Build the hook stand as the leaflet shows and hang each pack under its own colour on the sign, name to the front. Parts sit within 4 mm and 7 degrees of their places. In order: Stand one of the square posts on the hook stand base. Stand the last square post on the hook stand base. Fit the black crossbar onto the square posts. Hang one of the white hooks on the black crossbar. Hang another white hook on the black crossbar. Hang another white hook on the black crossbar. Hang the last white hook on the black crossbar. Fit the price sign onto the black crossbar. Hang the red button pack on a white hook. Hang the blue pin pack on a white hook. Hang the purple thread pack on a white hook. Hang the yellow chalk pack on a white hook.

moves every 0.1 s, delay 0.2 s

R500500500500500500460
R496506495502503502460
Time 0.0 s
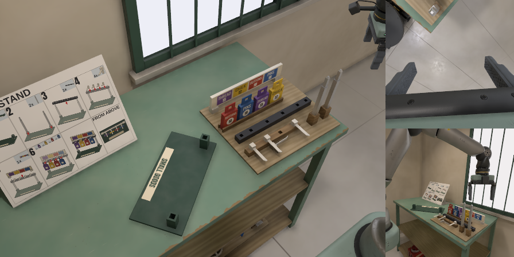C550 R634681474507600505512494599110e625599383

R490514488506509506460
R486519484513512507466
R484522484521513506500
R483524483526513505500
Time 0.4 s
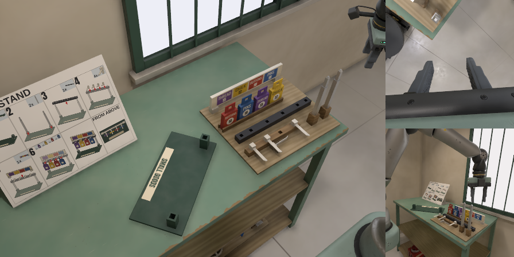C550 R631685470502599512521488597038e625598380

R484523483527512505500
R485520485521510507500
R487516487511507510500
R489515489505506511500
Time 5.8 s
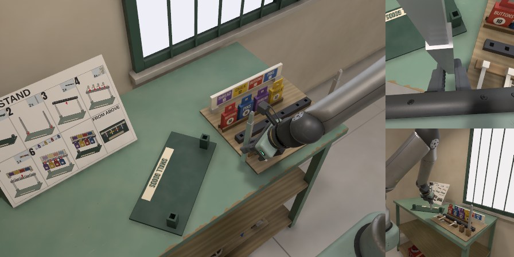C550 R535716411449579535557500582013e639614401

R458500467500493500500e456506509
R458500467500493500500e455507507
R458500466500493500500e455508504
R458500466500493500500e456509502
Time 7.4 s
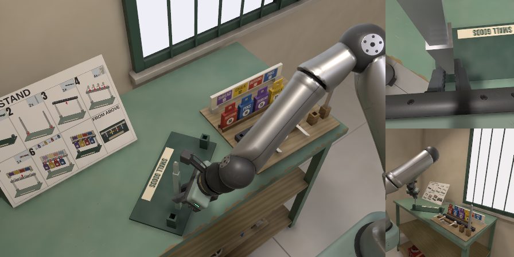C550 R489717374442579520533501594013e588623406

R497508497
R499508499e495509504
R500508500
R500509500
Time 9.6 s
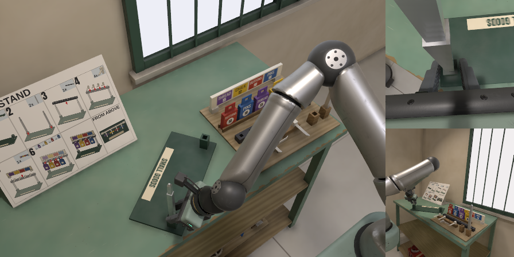C550 R486732371442579520533500594030e576636409

R508490498
R516480495
R520478497e520479496
R522482501500501500500e524482498
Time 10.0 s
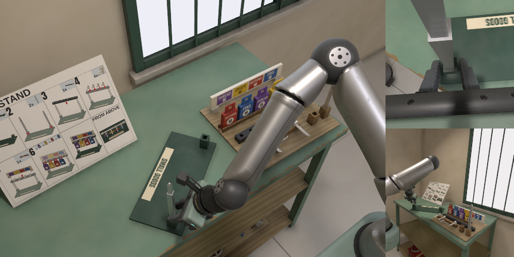C550 R489729370442579520533500594030e577634409

R531486512499503499500e534482500
R539490521498505498506e544481502
R543493527496506497500e549482502
R544497529494506496500e552484499
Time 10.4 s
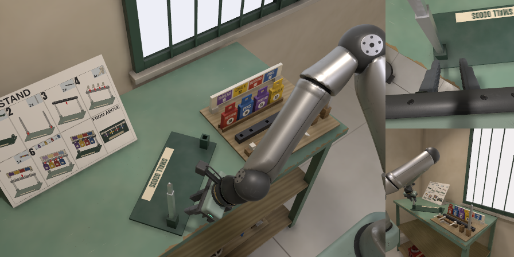C550 R501721373443579522536500593030e589625408

R544499530493506495500e553485495
R543499530493506494500e551486491
R544499530493506493500e549488488
R544499529492506493500e548492488
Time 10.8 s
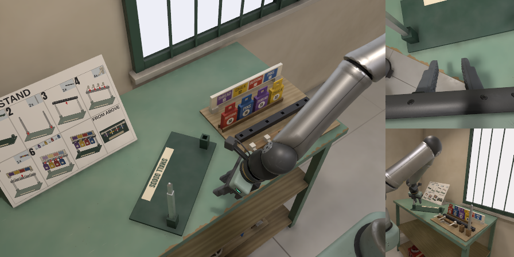C550 R521720386451585519545506589036e612617407

R544499529492506493500e548499491
R543499530494506493500e548507495
R543499530495506494500e547511496
R544499530497506495500
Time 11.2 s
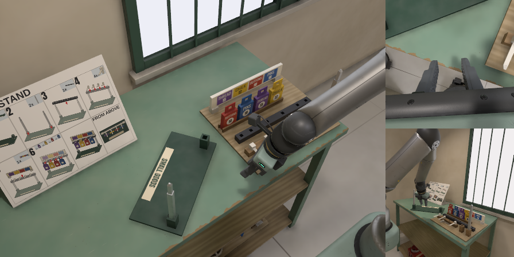C550 R541719399461591513554511584036e635614402

R543498531499506496500
R543498531500506497500
R543498532502506499500
R542498532505505501500
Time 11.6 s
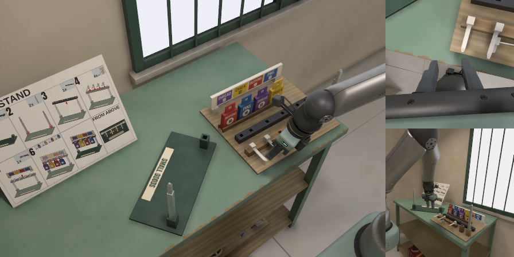C550 R558719411468594512561511578036e655619398

R542498533507506501500
R542497533507506502500
R542497533508506504500
R543497533509506505500
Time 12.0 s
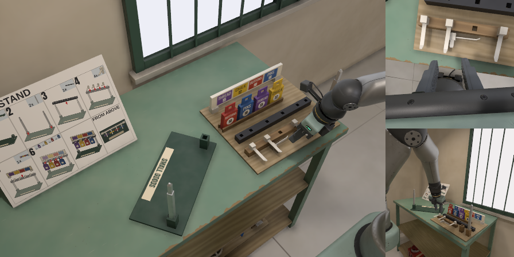C550 R579717427469592522569506573036e672622389

R542497533509506505500
R541497534509507504500
R541497534509507504500
R541499533507507504500
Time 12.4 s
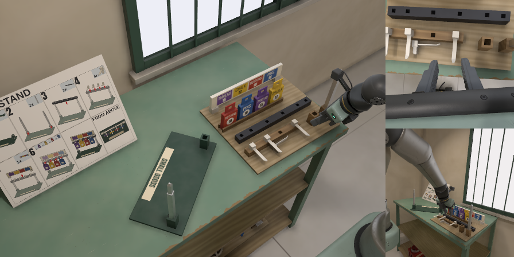C550 R598716442465586537575502566036e686627376

R539502534505507503500e517519491
R534505533504506502500
R522508526502505501500
R509508517501504500500
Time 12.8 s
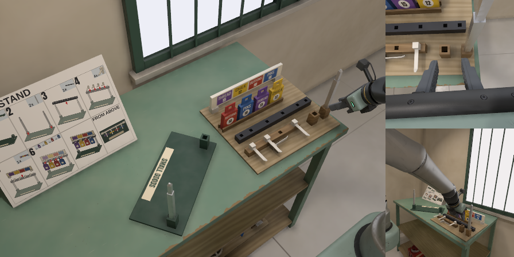C550 R616716457465580549581500558036e694633369

R502506508
R501502502
hold
hold
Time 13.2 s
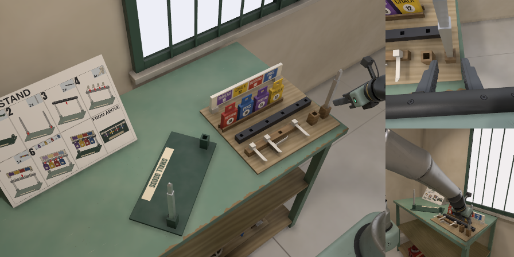C550 R620719463466579551584500555036e695637371

R495509506
R491518512
R490522515e498517524
R491522514
R493518511
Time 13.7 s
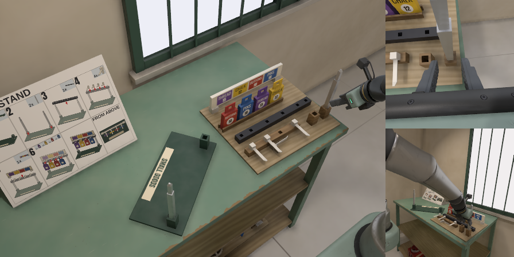C550 R618723466466579551584500555036e694639376

R495511507
R498505503
hold
R500500500
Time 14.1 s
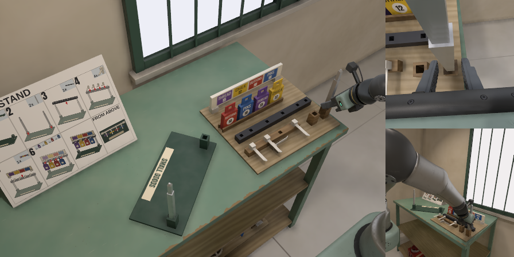C550 R615731471466579551584500555036e693645384

R500500500500500500464
hold
hold
hold
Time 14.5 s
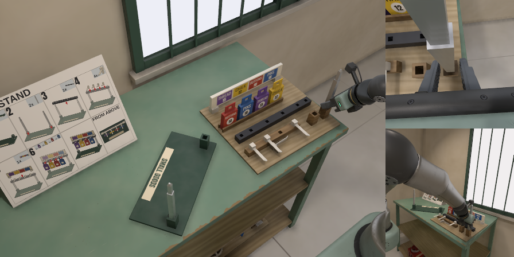C550 R615732471467579551584500555015e693646385

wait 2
R500489500
R500478500e498485492
R500473499e498485490
R499474499
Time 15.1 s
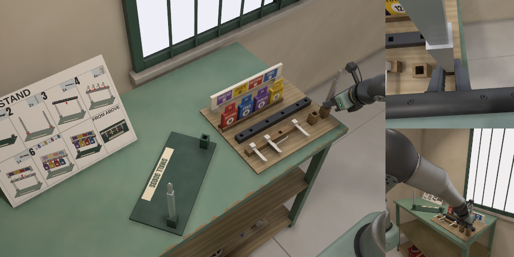C550 R615730472466579551584500555013e692644384

R491478497500498500500
R479482494500496500500
R466488490500494500500
R455493486500492500500e486495516
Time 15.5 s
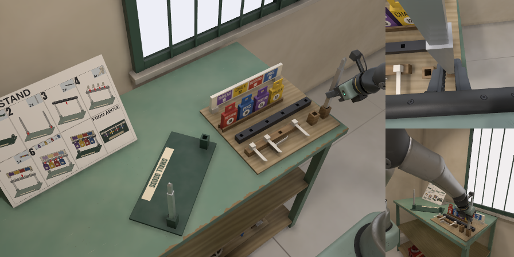C550 R613719471466579551583500556013e691637381

R450497485500490500500
R449499485500490501500
R449500484500490501500
R449501484500490500500e478501526
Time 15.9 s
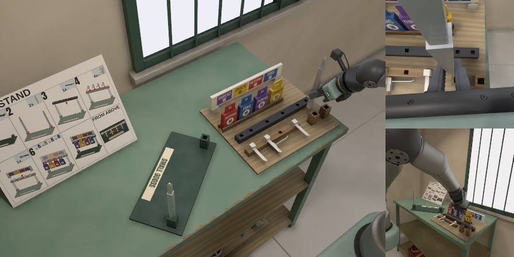C550 R595715465460579546576500565013e685634387

R449501484500491500500e476503527
R449500484500491500500e474502526
R450500484500490500500e471502525
R450500485500490501500e469504525
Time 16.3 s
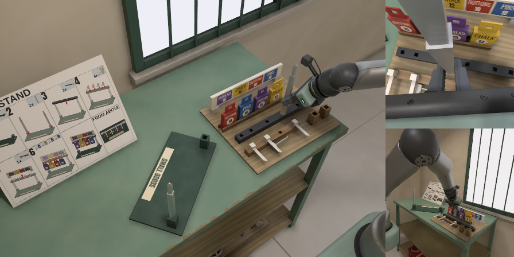C550 R572715458454579540565500576013e674634399

R449500484500490501500e467506525
R450501484500490500500e466506524
R450501485500491500500e464507522
R450500486500491500500e463509521
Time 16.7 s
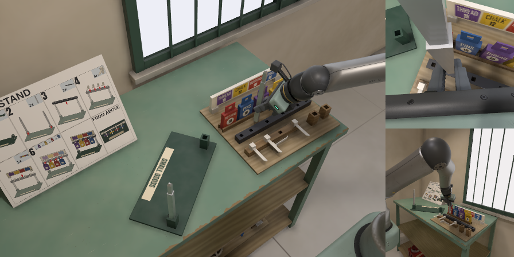C550 R549716451448579532553500585013e660636410

R451500489500490500500
R455500492500491501500
R465500496500494501500
R478499499500496500500
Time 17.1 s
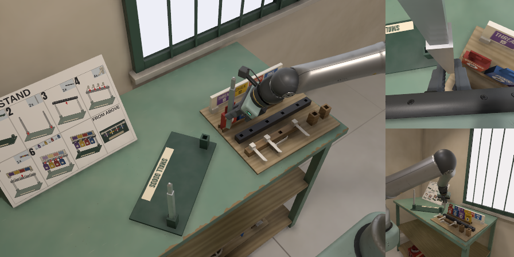C550 R526716445444579524540500592013e644639420

R490500500
R497500500
hold
hold
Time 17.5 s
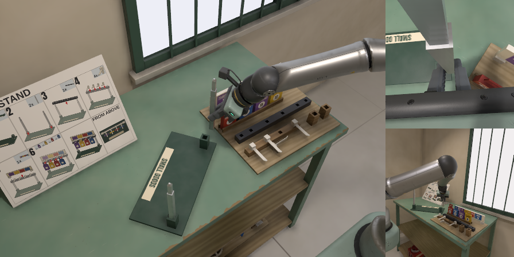C550 R515716444442579520533500594013e635642423

R493501493
R487503486
R488506487e488501502
R493507492
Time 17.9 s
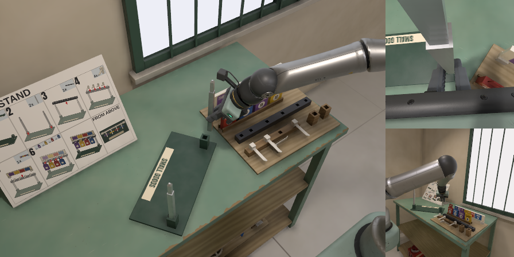C550 R513717442442579520533500594013e633642423

R496508496
R498508498
R501509500
R501509500
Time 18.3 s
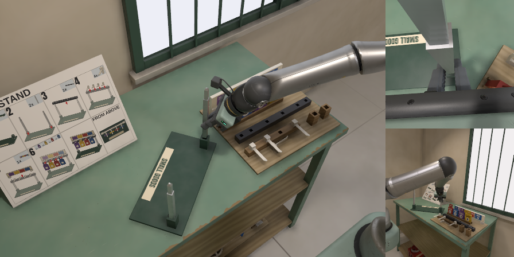C550 R510720439442579520533500594013e629642424

R500513500
R500516500
R500517500e498512506
R501516499
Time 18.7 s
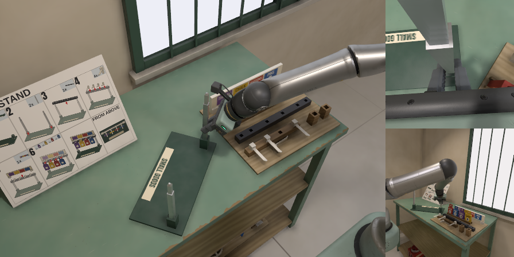C550 R510725439442579520533500594013e628645425

R501513500
R500508500
R500503500
hold
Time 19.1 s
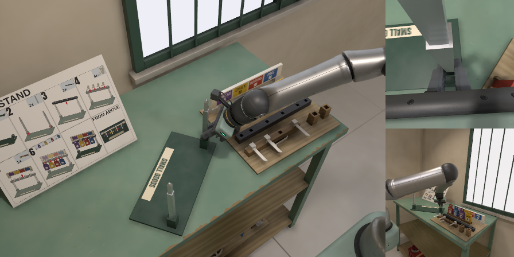C550 R510732439442579520533500594013e627649427

hold
R501502500500500500517
hold
hold
hold
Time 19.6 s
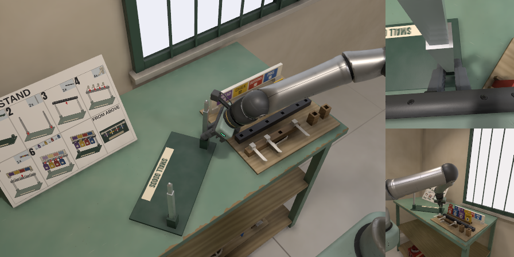C550 R510732439442579520533500594028e627649428

hold
hold
hold
hold
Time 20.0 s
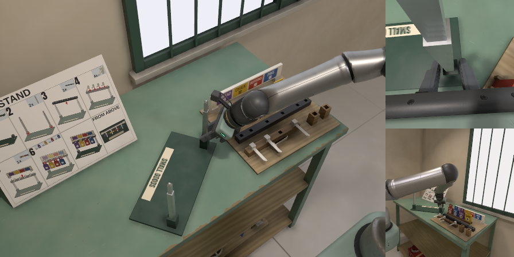C550 R510732439442579520533500594030e627650428

R508490497
R516480495e517484491
R519479496499503500500e519484490
R519483499497507499500e517485490
R522488505494515499500e514486491
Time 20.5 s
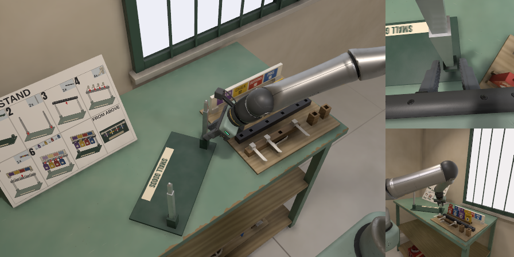C550 R514728438442579521533500594030e631646426

R525493511491523499516e512488492
R526497514490527499500e510490492
R527499514489528499500e508491493
R527499514489529498500e506491494
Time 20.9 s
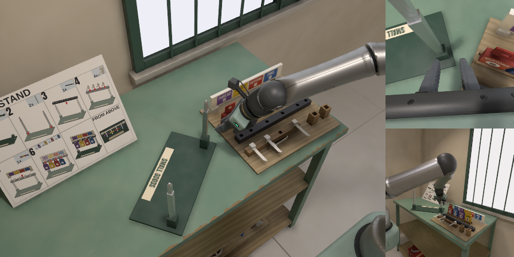C550 R524722440448582526554507584039e638640422

R527500515489529498500
R526501514489529499500
R525501514489529499500
R525501514489529498500e502497497
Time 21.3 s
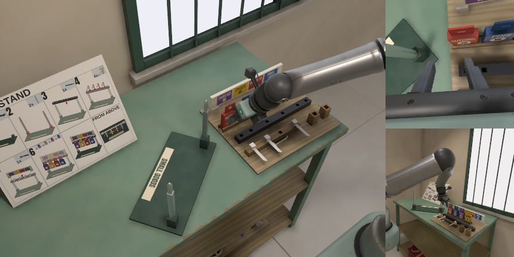C550 R536722446463587531585518550046e641636419

R526501514489528498500
R526501513489528498500
R525501513489529498500
R524502513489529498500
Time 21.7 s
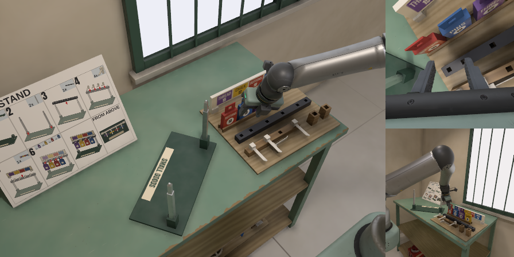C550 R546722452477593530597521511046e642634417

R525502512489529498500
R524500511490528499500e504504502
R524500512490528499500
R524501512489528498500
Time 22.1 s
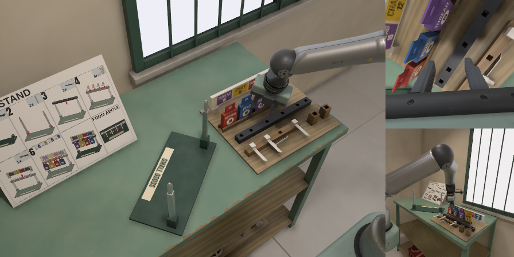C550 R557723457491598520592516464046e642633416

R521501510490526498500
R516500508493519499500
R511500505495512500500
R505500502498506500500
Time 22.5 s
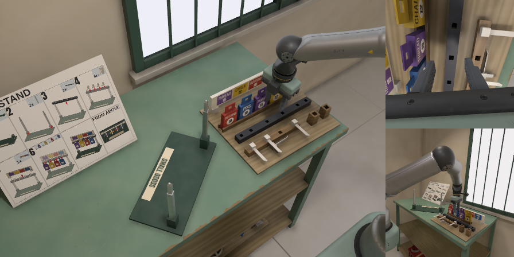C550 R569723463499600504564504423046e643635417

hold
R500500501
hold
hold
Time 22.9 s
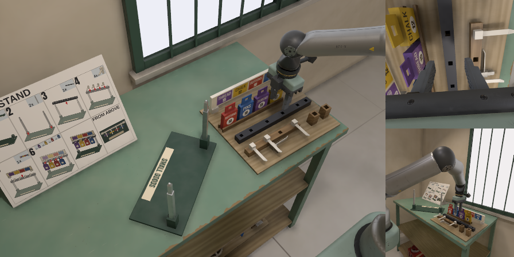C550 R572723464500600500555500416046e644636418

hold
R500511500
R500523500
R499530500
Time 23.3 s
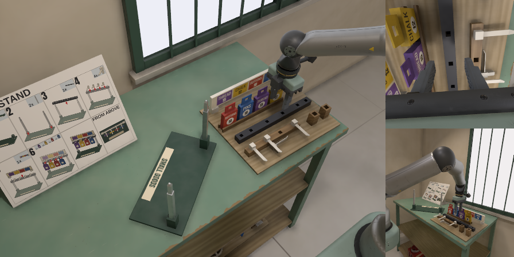C550 R572724465500600500555501416046e644636418

R499531500
R499529499
R500525500
R500518500
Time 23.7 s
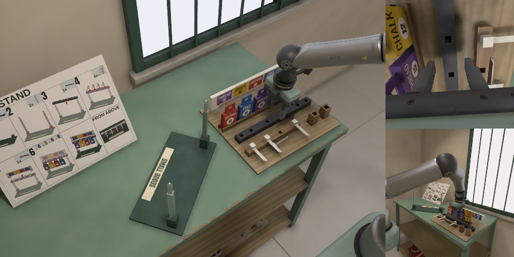C550 R571737465500600500555500416046e643642421

R500512500
R500506499
hold
hold
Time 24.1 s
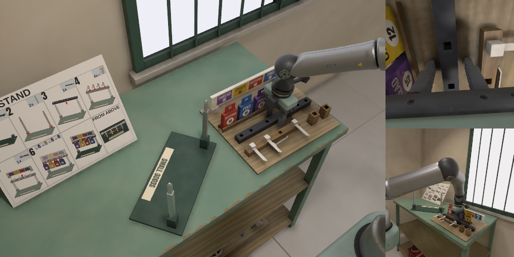C550 R571744464500600500555500416046e642646423

R500500500500500500460
R500500500500500500460
R500500500500500500468
hold
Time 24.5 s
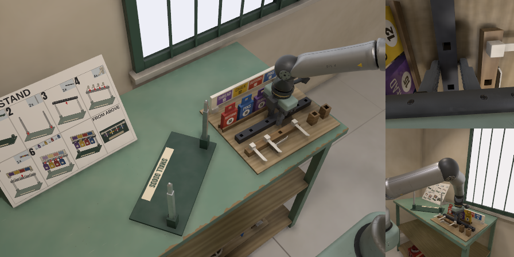C550 R571744464500600500555500416032e642646423

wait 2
R499490499
R497479497500499500500
R490470491500497500500
R481464484500495500500e494483493
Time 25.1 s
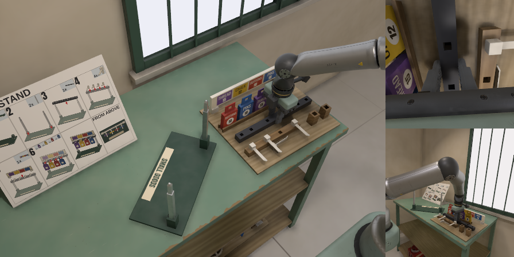C550 R571741464500600500555500416025e642645423

R473463478500494500500
R469466474500493500500
R466469472500492500500
R465471471499491500500
